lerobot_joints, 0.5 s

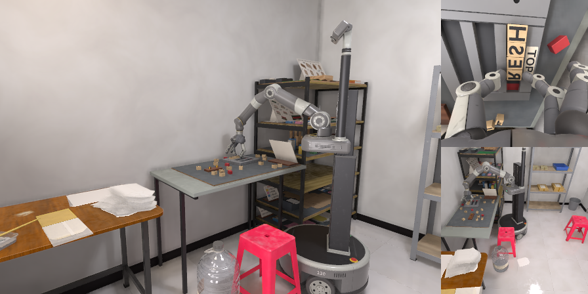R joints 7 54 -15 80 3 53 -16, 697 -191 57, 6 -2 -100, 91 -42 6, 32, tips 0 -29 176, 30 109 168, 0 27 178, -30 110 168. Torso joints 742. Base. Camera 26 1887 491, 37 -92 -17, -93 -37 -1
{"j1.pos": 6.8, "j2.pos": 53.9, "j3.pos": -15.1, "j4.pos": 79.7, "j5.pos": 2.8, "j6.pos": 52.6, "j7.pos": -16.1, "grip.pos": 21, "thumb_x.pos": 0.0, "thumb_y.pos": -29.0, "thumb_z.pos": 175.9, "index_x.pos": 30.3, "index_y.pos": 108.8, "index_z.pos": 168.4, "middle_x.pos": 0.0, "middle_y.pos": 26.5, "middle_z.pos": 178.3, "ring_x.pos": -30.3, "ring_y.pos": 109.7, "ring_z.pos": 168.5, "t1.pos": 741.7, "forward.pos": 0.0, "left.pos": 0.0, "turn_left.pos": 0.0}

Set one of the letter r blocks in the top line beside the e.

{"j1.pos": 7.0, "j2.pos": 52.7, "j3.pos": -15.3, "j4.pos": 80.3, "j5.pos": 2.5, "j6.pos": 53.3, "j7.pos": -16.4, "grip.pos": 25, "thumb_x.pos": 0.0, "thumb_y.pos": -32.5, "thumb_z.pos": 175.9, "index_x.pos": 30.3, "index_y.pos": 111.7, "index_z.pos": 166.4, "middle_x.pos": 0.0, "middle_y.pos": 28.1, "middle_z.pos": 178.4, "ring_x.pos": -30.3, "ring_y.pos": 112.0, "ring_z.pos": 166.6, "t1.pos": 741.8, "forward.pos": 0.0, "left.pos": 0.0, "turn_left.pos": 0.0}
